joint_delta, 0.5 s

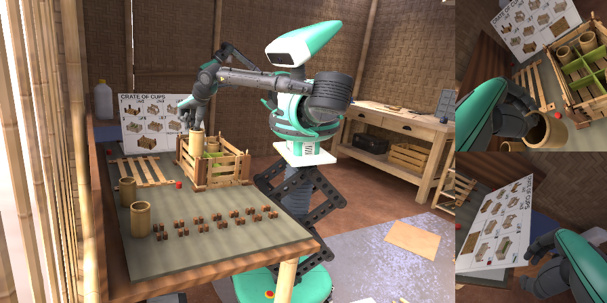R joints 100 102 -59 118 95 -85 18, 389 -423 334, 0 0 -100, 100 1 0, 24, tips 15 27 124, 24 67 125, 6 66 126, -10 40 66, -21 39 60. L joints -33 112 49 110 127 -57 -32, 467 215 251, 1 -1 -100, -47 88 -2, 0, tips 16 -44 123, 22 -56 123, 3 -56 126, -10 -40 66, -21 -39 59. Torso joints 242. Base. Camera 507 1180 512, -15 -93 -32, -99 14 8

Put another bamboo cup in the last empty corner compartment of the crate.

R500499501500500499501499t500500500m500500500r500501500l500501500 L476604524604519603553500t501485493i500508496m500505498r500500500l500500500 B500500500
